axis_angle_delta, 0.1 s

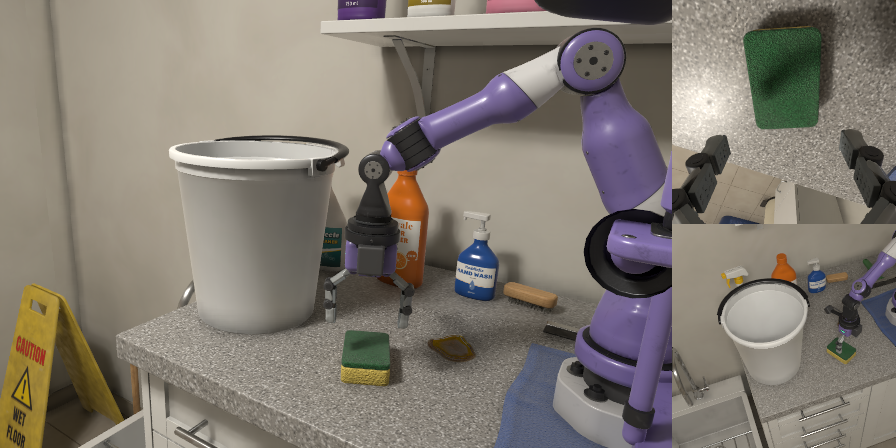R 301 104 80, 0 0 -100, -89 -46 0, 82. Camera 25 640 374, 51 -82 -26, -84 -53 4

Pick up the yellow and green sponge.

position: 0.0 0.0 0.0; rotation: -0.08 0.89 -0.45 0.3
